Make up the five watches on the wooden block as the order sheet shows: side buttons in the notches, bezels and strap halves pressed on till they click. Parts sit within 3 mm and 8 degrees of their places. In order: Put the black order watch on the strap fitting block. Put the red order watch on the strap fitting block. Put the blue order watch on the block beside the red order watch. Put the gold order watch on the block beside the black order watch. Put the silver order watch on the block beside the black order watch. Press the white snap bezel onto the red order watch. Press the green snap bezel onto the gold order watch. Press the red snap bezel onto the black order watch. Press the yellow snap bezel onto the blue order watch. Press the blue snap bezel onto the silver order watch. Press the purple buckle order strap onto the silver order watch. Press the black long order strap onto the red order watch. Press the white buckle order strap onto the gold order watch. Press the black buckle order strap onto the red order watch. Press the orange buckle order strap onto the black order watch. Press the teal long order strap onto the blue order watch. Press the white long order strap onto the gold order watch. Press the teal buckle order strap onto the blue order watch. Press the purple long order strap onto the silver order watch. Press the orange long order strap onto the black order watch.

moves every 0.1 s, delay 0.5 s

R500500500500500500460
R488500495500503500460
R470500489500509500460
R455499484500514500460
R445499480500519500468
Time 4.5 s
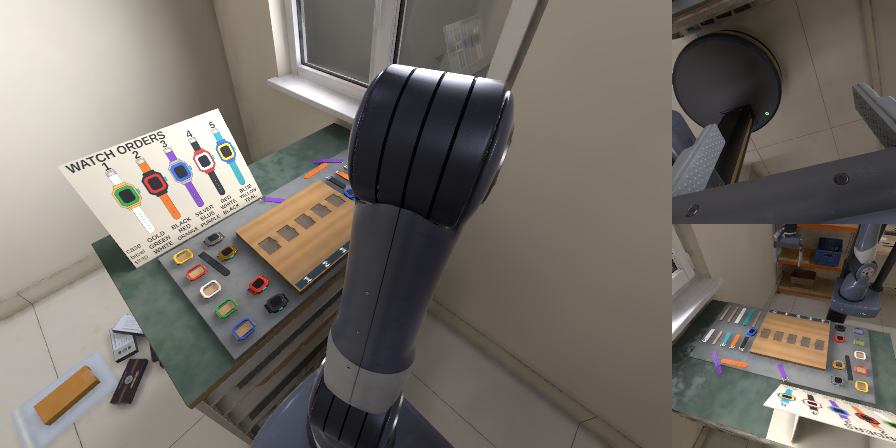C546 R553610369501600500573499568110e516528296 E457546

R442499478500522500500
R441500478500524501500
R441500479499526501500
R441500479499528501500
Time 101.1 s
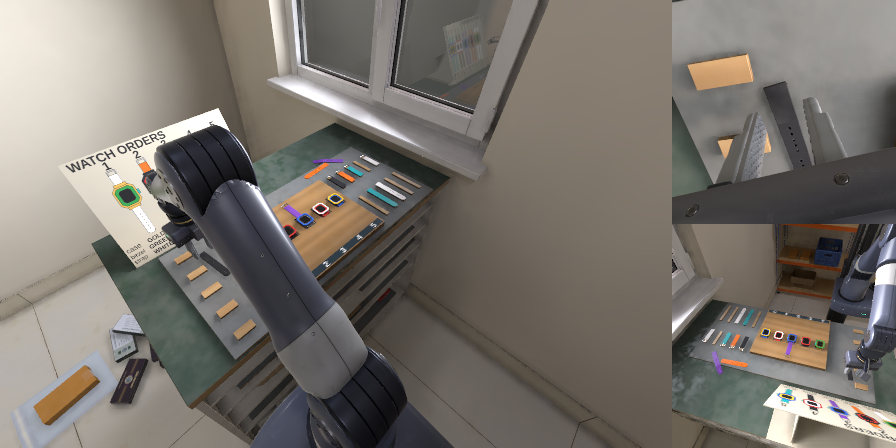C546 R410660376500600500560499580034e460555325 E457546

hold
hold
hold
hold
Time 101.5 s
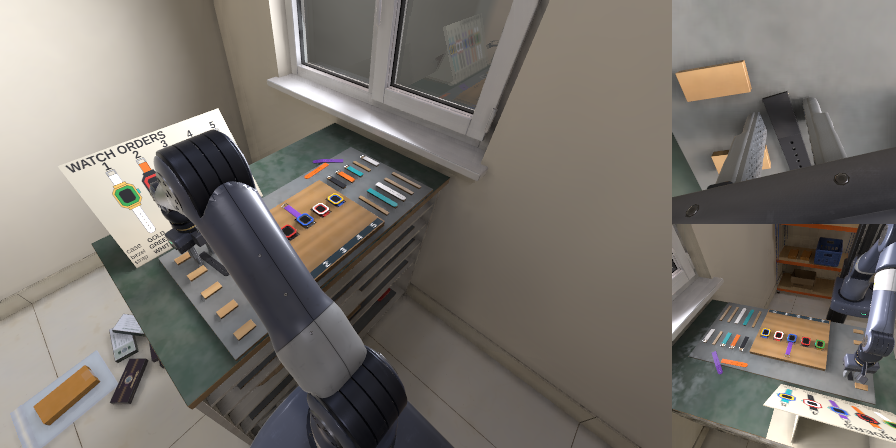C546 R410664376500600501560499580034e459557326 E457546

hold
hold
hold
R501489500
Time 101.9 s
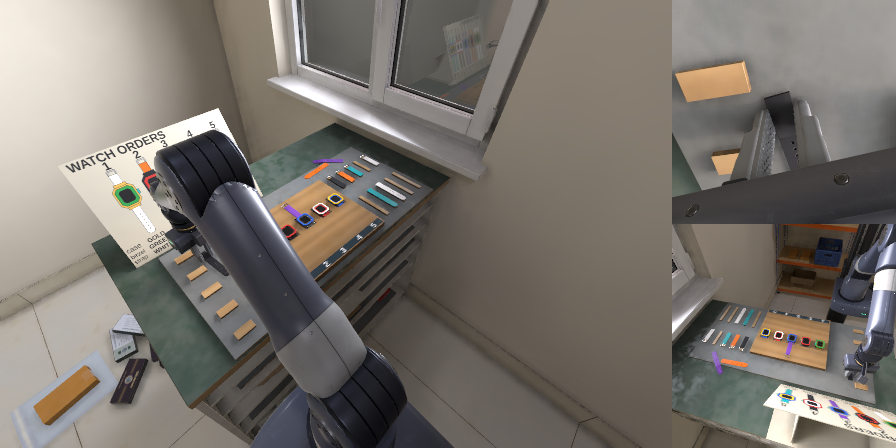C546 R410664376500600501560499580019e459557326 E457546

R501479500
R501475499
R501475499
R501469499
R504463501
R518463505500501500500
R534470510
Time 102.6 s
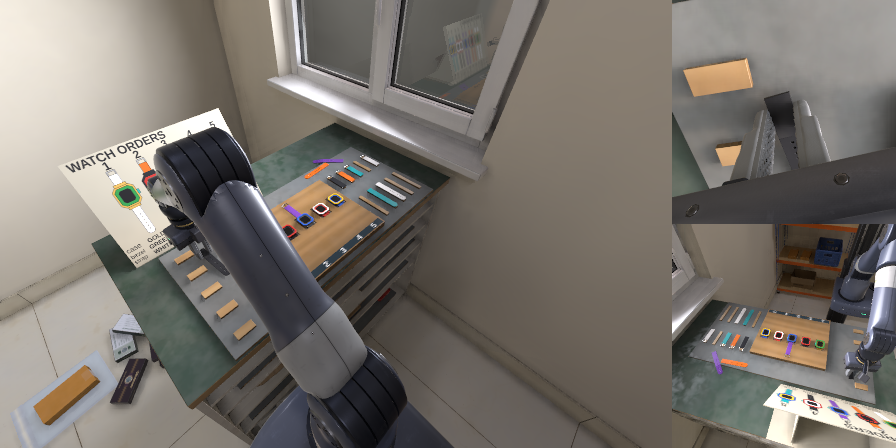C546 R410659376500600501560499580019e460555325 E457546

R549482515500502500500
R557494518500502500500
R559499519499502500500
R560500519500503500500
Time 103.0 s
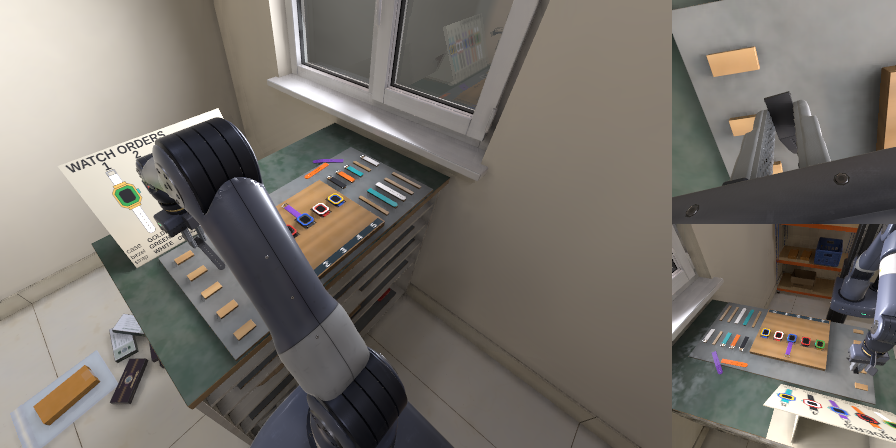C546 R411646377500600501560499580019e464550322 E457546

R560500518500503500500
R560499518500503499500
R559499519500503499500
R559499519500503500500
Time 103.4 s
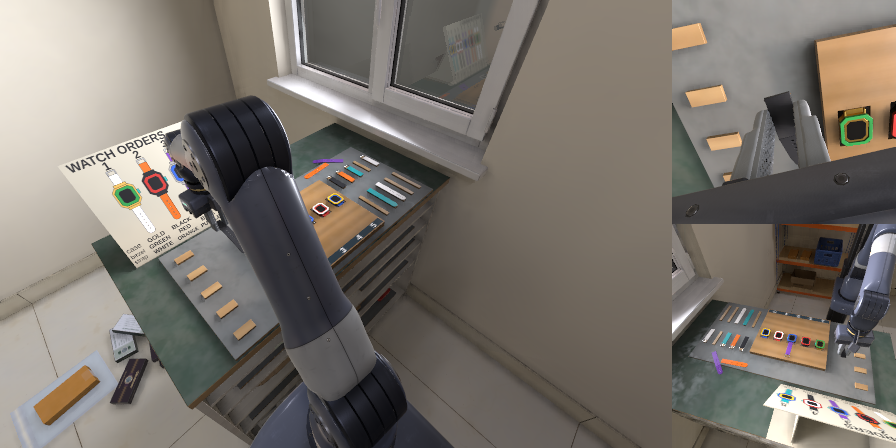C546 R430638383500600501562499578019e476543320 E457546

R559500518500502500500
R558500518500502499500
R557500518500502499500
R554501517500502500500
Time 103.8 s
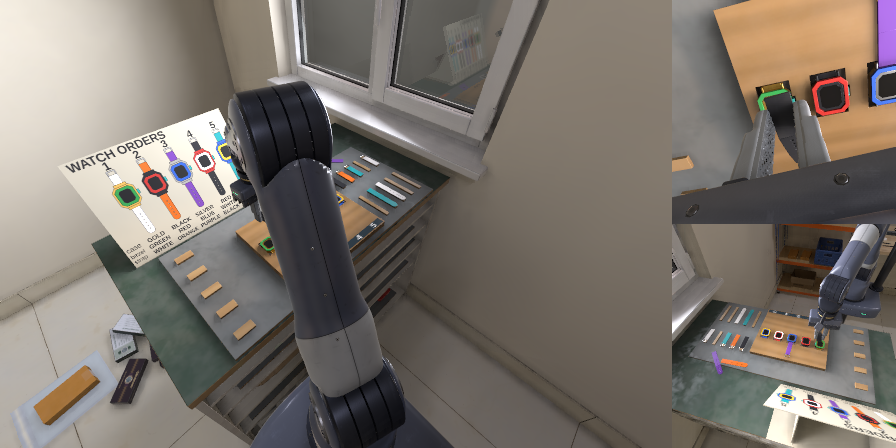C546 R456638391500600500566500575019e487540322 E457546

R544507514500502500500
R530515510
R513521507501501499500
R500524505
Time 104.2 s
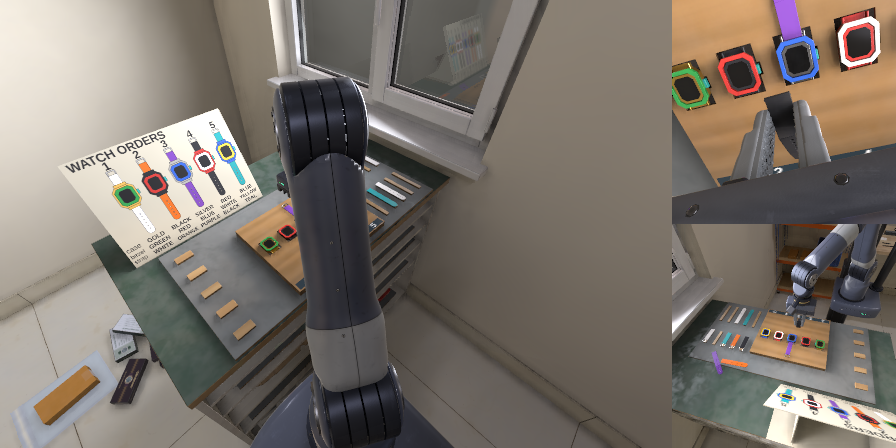C546 R482638399499600500568501573019e497540325 E457546

R493523506
R491521508
R491518508
R492514506
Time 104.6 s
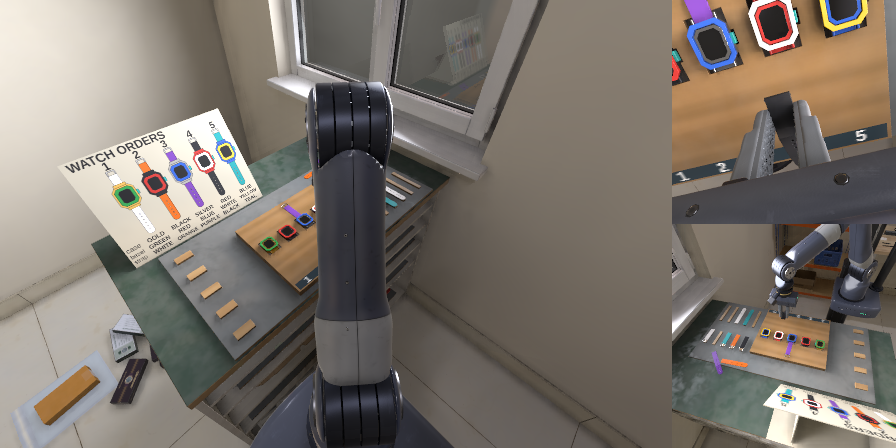C546 R501641405499600499570501571019e505543331 E457546

R496507503
hold
hold
hold
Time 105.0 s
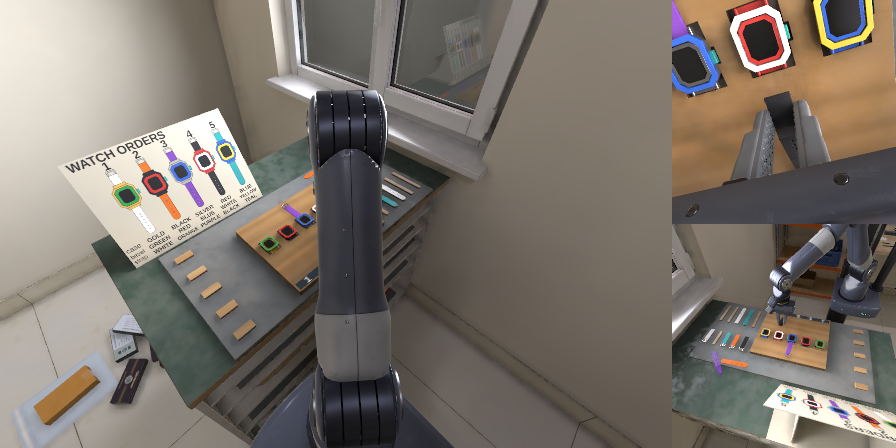C546 R500651408500600500571500571019e504548337 E457546

hold
R500500499
R499500499
hold
